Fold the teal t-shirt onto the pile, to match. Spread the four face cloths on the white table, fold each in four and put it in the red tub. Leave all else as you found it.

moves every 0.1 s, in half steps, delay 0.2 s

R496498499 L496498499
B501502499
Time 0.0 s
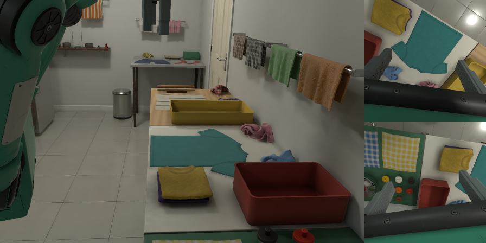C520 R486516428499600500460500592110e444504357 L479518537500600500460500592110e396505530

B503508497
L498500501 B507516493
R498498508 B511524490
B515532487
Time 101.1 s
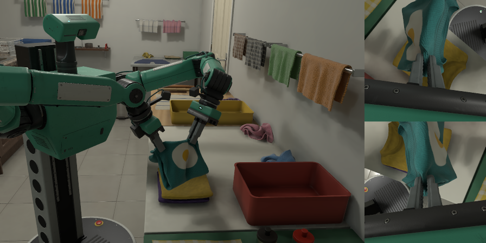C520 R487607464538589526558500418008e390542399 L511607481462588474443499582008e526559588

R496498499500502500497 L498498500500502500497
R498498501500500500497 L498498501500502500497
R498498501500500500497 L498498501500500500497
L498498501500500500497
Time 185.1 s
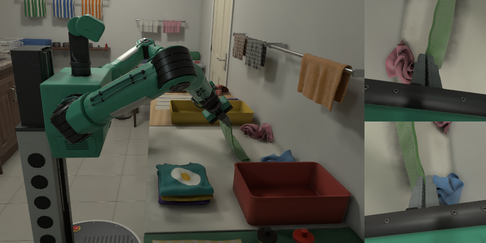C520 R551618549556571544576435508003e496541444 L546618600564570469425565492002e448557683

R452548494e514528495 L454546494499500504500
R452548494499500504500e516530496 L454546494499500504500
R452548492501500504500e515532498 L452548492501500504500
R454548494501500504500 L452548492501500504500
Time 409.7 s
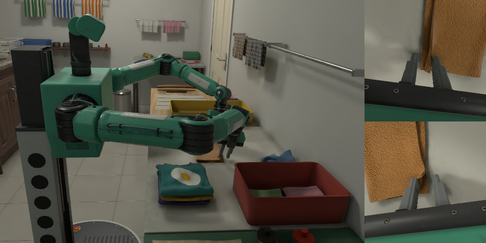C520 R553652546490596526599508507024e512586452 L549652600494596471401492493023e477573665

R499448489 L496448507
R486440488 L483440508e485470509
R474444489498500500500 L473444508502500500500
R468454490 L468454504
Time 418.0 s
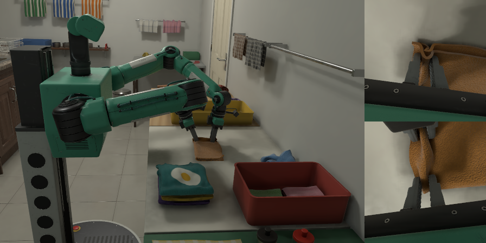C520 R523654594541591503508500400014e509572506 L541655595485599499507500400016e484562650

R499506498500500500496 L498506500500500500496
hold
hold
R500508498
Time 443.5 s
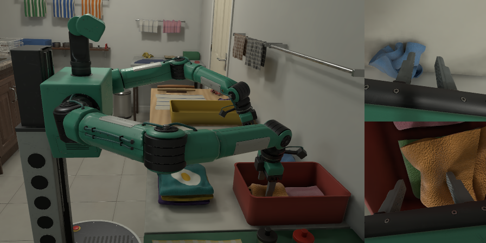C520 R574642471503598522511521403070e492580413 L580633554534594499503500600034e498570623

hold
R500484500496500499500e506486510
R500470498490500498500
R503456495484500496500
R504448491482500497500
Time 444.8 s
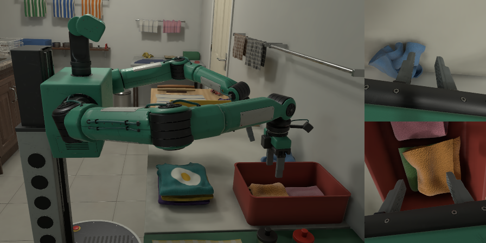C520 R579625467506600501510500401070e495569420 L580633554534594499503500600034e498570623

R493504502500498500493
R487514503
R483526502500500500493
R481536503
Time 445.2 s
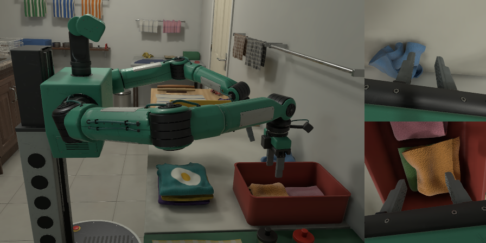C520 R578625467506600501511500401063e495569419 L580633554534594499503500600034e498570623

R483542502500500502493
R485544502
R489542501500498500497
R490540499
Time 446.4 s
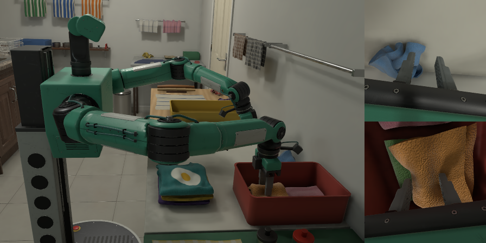C520 R573643467505600501512500401046e494576416 L579633554534594499503500600034e498570623

R499502504500502498500
R500498502500502498493
hold
R497498503500500500493
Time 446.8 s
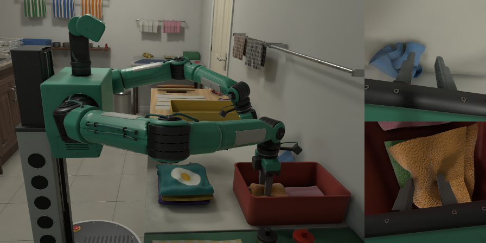C520 R574644468506600500510500401032e494576416 L580633554534594499503500600034e498570623

R497498503
R497498503500500500493
hold
R498498501500500500493
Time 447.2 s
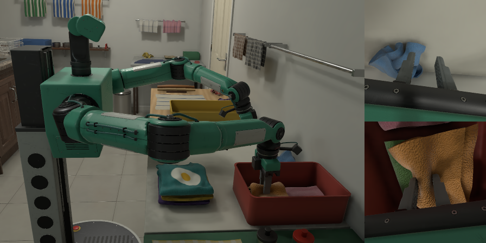C520 R574644468506600500510500400019e494576416 L580633554534594499503500600034e498570623

hold
R498498500500500500494
hold
R498492500
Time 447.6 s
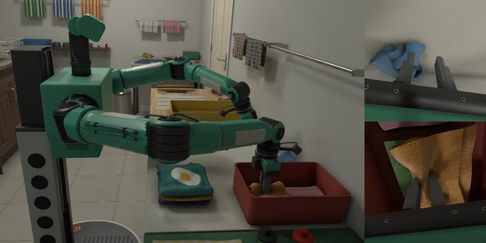C520 R574644468506600501510500400014e494576416 L580633554534594499503500600034e498570623

R499486498
R500476494500498500495
R498470491
R499468489
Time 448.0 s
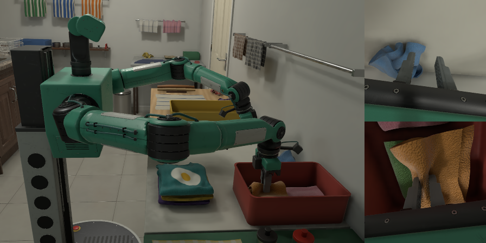C520 R574642467505600501510500401014e493575416 L580633554534594499503500600034e498570623

R501468488
R501472490498498500500
R500478492
R500486494
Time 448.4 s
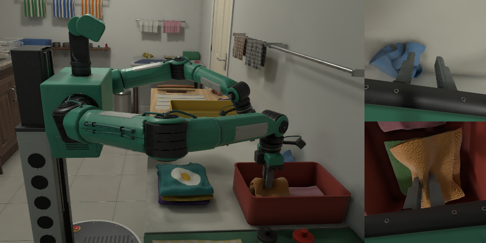C520 R574636464505600501511500401014e492573415 L579633554534594499503500600034e498570623

hold
hold
hold
R498500510
R497502518500502500500
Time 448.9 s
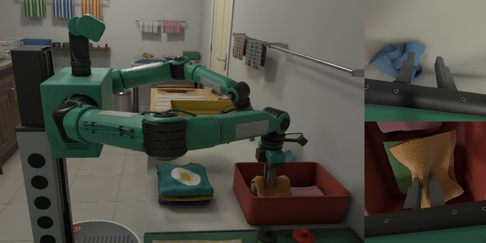C520 R574634463505600501511500401014e492573414 L580633554534594499503500600034e498570623

R497504520
R496504517
R495502511
hold
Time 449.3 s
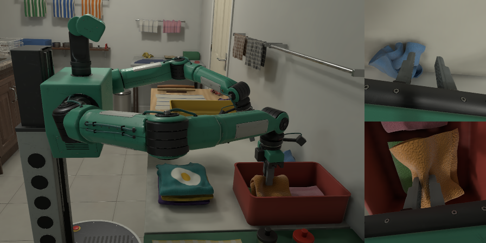C520 R574636467505600501510500401014e493573416 L580633554534594499503500600034e498570623

hold
R498496508498500500540
R496494516498500500540
R496490517500500500540
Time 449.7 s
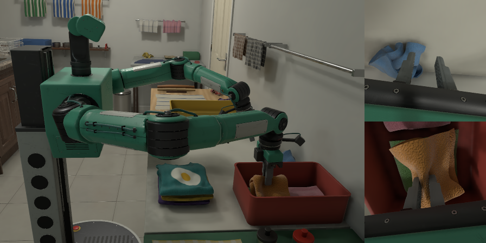C520 R574636467505600500510500401020e493573416 L579633554534594499503500600034e498570623

R496488516500500500533
R498480510
R500468506
R505454503
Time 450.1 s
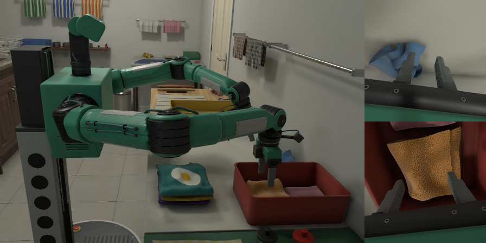C520 R574633470505600500510500401074e494572418 L580633554534594499503500600034e498570623

R505446503
R501462502
hold
hold
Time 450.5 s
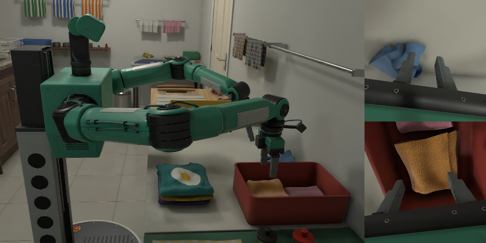C520 R575625471505600500511500401074e494569419 L579633554534594499503500600034e498570623

hold
R502480507500496500493
R507460514500492500500
R510446525499488498493e513474530
R513450536499484496500
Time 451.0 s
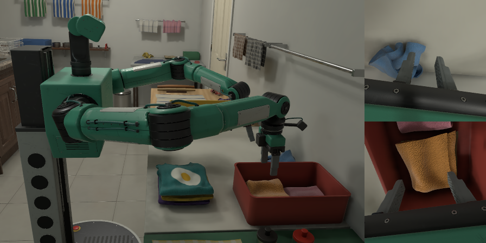C520 R576622471505600501512500401067e495567420 L580633554534594499503500600034e498570623

R517466548499478496493
R520488559501472496500
R522502569501470496493 L498498501
R521504578501470494500
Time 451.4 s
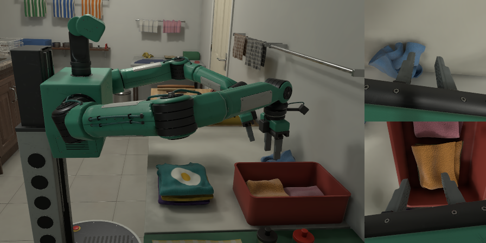C520 R579614479507600501526499403054e499564428 L579633554534594499503500600034e498570623

R521502580501472494493
R522506576501472494500
R525512572503472497492
R524520566502472499500
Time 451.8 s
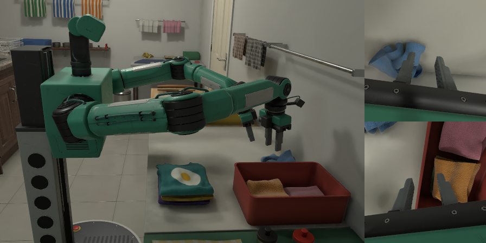C520 R585615495510599504546499411040e505565439 L579633554534594499503500600034e497570623

R524536560500474498500
R524548558500474498500
R524556553502476499500
R523558547502478499500
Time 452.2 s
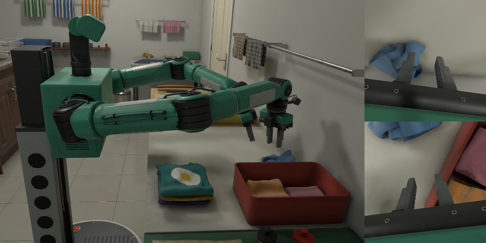C520 R591621509510599507563499423032e510570452 L579633554534594499503500600034e497570623

R518550535502482499500
R512538526500488498500
R505520514500494498500
hold
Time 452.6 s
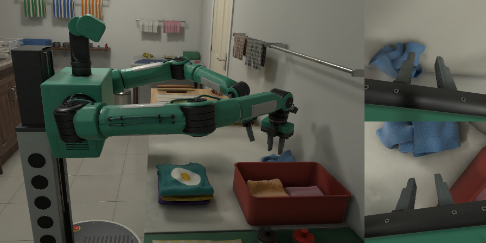C520 R595633518508599510574501433032e513578461 L579633554534594499503500600034e497570623

R498498500
hold
R498500501500500500496 L498498501
R503502511500504498500 L492496506496496499500
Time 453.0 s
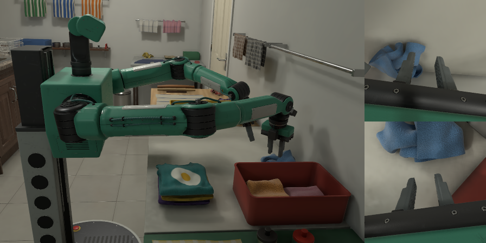C520 R596635519509599510575500434032e514578461 L579633554534594499503500600034e497570623

R511506521503510497500 L486494513494492499500
R517512531503516495500 L482490522491488496500
R518520534503520495500 L480490524489486495500
R517526529505522495500 L477488525487482495500
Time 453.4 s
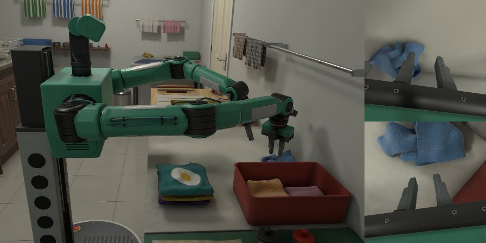C520 R598636522511599511572500431028e514579465 L578633556535594497499503600034e496569628

R513532520505520495500 L476488523484482496500
R508538510503512495500 L478490521483482496500
R505538505 L481492518483482496500
R501532502 L484492513486484497500
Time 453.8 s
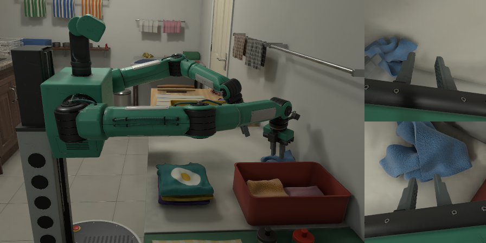C520 R602643527516598512561500421028e515584470 L573631561539592492487514598034e492568638

R500526502500500500500 L490494508490490498500
R498512500 L493496502494494499500
hold
R496498499
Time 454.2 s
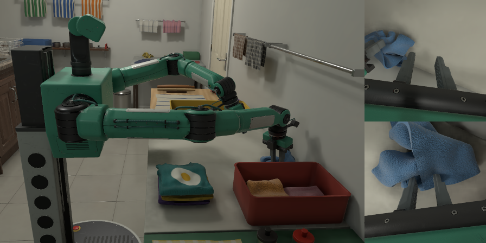C520 R603650528517598512561500421028e515587471 L571630563542590488478523595034e490568643

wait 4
R496498499
hold
hold
R497500497500500500493
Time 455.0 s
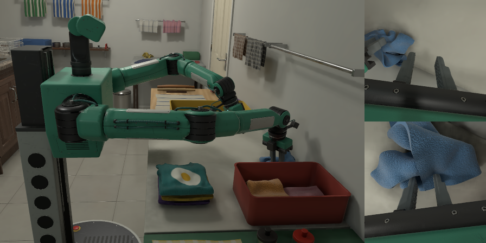C520 R603650528517598512561500421028e515587470 L571630563543590488477523595034e490568643

R495502497500502500500
R495500497500502500493
hold
R498498500500500500495
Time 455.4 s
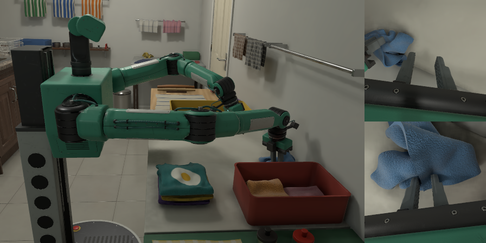C520 R602650527517598512560500420014e515587470 L571630563543590488477523595034e490568643

hold
R496498499500500500497
hold
R498498500500500500497
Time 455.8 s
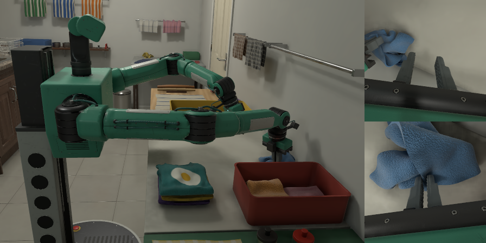C520 R602650527517598512560500420003e515587470 L571630563543590488477523595034e490568643

hold
hold
R496498499500500500504
R496494499 L498498501
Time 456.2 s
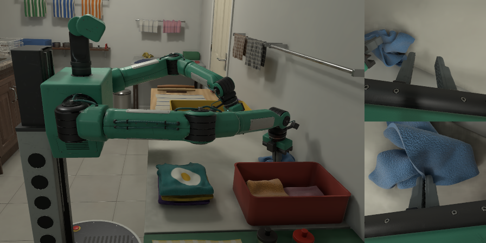C520 R602651527516598512560500420003e515587470 L571630563543590488477523595034e490568643

R494484500500496498500 L495496505496498501500
R492470500501492494500 L492494508489494501500
R488454499500488492500 L489492512485488500500
R485442500500486492500e493468478 L486492515481484501500
R483438502501482490500e495464478 L483492516477482500500
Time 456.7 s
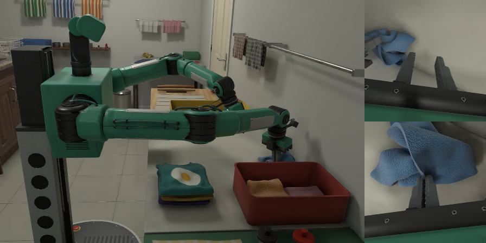C520 R602647527518597513563499422003e515584466 L570629565542589485474528593034e489569647

R481436501501482490500 L483492518475482502500
R479440503499482489500 L483490518476482504500
R476444504499482489500 L483490516475484508500
R476446504499482489500 L484490514475486510500e482512530
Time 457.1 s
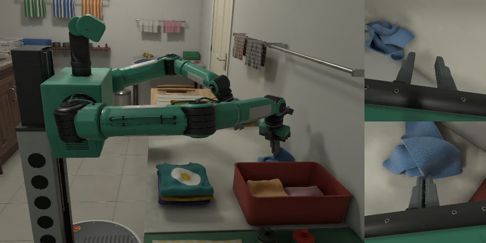C520 R598634528523596516572494431003e513576459 L567628568544587476462542582034e484572655

R476448504499482489500 L485492517475486510500
R474450506499482489500 L485490517475486508500
R473452508499482489500 L483492516475486508500
R473454508497484489500 L484490514473486510500
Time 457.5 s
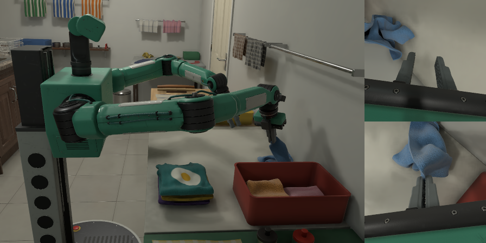C520 R594623529529594518580487441003e511570453 L564626572542584465450553569034e479575662

R473454508497484489500 L484492514473484510500
R471456509499482489500 L484492514475484510500
R471456507499482489500 L484490514475486510500
R471458507499482489500 L484490513475486508500
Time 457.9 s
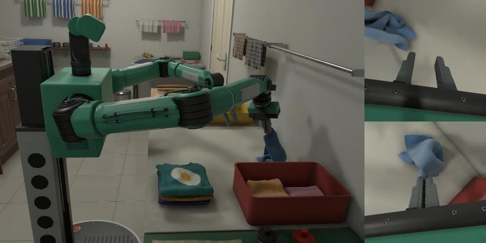C520 R588613531534592521585479452003e508565448 L561625575541579454439561551034e474579669

R471458509499484489500 L485492511475486510500
R471460509497484489500 L485492511476486513500
R469460507497484489500 L485492511476488514500
R469462507496484491500 L485494511477490517500
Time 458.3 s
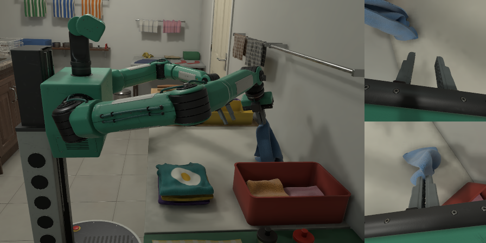C520 R583605533538589524588472463003e506561444 L558623578541573445430564532034e469583675

R471460507496484491500 L485494509479492519500
R471462507497484489500 L485492509480492522500
R469464509497486489500 L487492509480492522500
R467462508497486489500 L485492509480492522500
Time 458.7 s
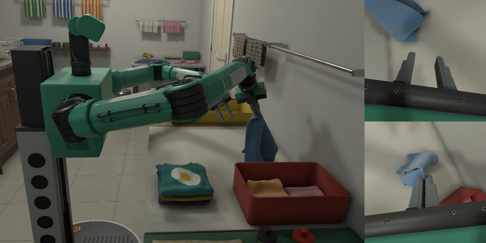C520 R577597534542587526590464474003e503558441 L555622580536568436420558516034e466587678

R467464508495484488500e489480493 L485494509480494522500
R467464508495484488500 L485492509478494521500
R466466510496486491500 L486494507478492521500
R466466510496486491500 L486494507481492520500
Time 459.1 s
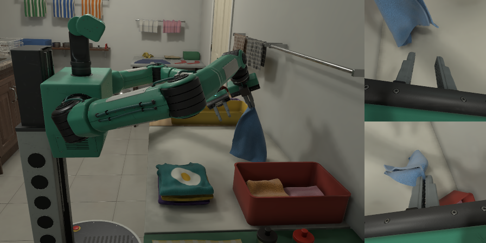C520 R570589536546584529589456486003e501553439 L553621582529563428411546504034e463591680

R465466510497484489500 L486494505480492522500
R462466511495486488500 L486492505480494524500e498510501
R462464511494486490500 L487492503481498524500
R462466513494488490500 L487492503484502523500
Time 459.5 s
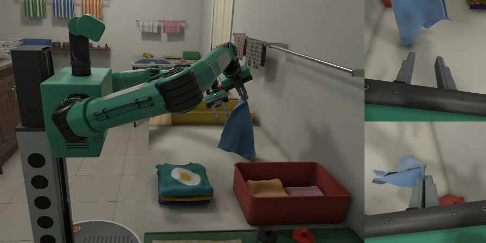C520 R563583539549581531586449497003e499550438 L550620584524555420405530492034e461593682

R464472511494488492500 L489494503486502521500
R471476509494492492500 L491496502489500518500
R476484506495494495500 L492496500491500512500
R485490502
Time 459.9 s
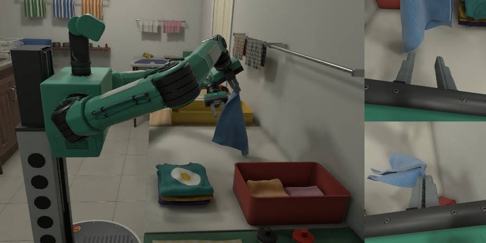C520 R556576542552579532582444506003e497546438 L548619585516549414401513490034e460596682

L498498500500500502500
L499498498
hold
hold
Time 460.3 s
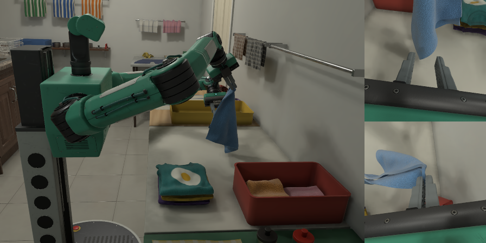C520 R554575542553579532581442509003e496545438 L547618585514547413401509489034e460596682

hold
hold
L497500497
hold
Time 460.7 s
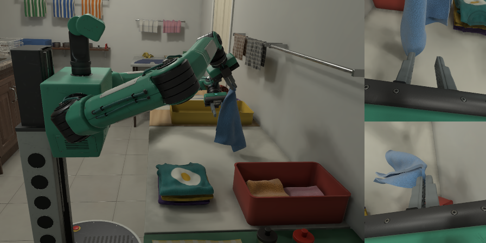C520 R554575542553579532581443509003e496545438 L547618585514547413401509489034e460596682

hold
hold
hold
hold
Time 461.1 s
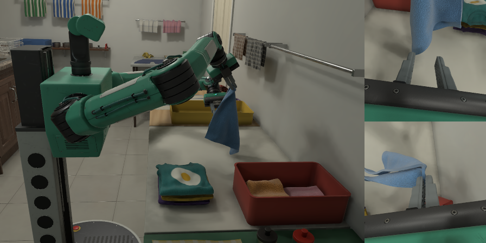C520 R554575542552579532581443509003e496545438 L547619585514547413401509489034e460596682

L499498498
hold
hold
hold
